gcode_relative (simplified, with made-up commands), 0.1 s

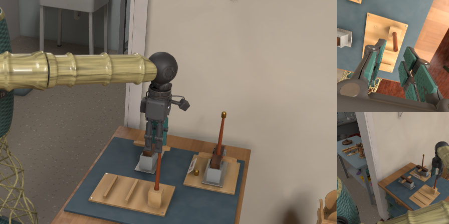R 818 -40 231, 0 1 -100, 21 -98 -1, 35. Camera 1368 -1217 959, -36 82 -43, 89 44 8

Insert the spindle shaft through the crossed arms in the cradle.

G91 G1 X-0.1 Y0.6 Z-7.0
